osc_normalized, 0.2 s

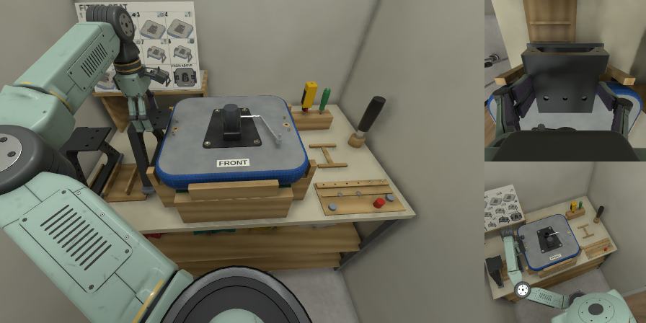R 776 246 969, 0 -1 -100, 100 -1 0, 104. Base. Head -4 47. Camera 236 -5 1328, 68 -5 -73, -7 -100 0

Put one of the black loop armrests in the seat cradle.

[-0.005, -0.090, -0.033, 0.004, -0.001, 0.000, -0.57, 0.000, 0.000, 0.000, 0.000, 0.000]
